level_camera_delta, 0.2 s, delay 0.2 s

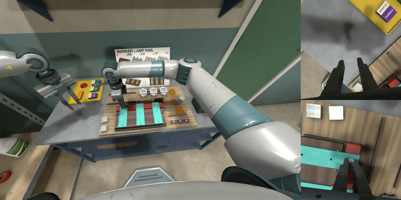R -174 510 395, -1 100 1, -14 -1 99, 12. L -414 435 340, 0 100 0, 53 0 85, 33. Base. Camera 583, 0 76 66, 100 0 0

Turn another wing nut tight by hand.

R502500499499616500498 L500500500 B500500500
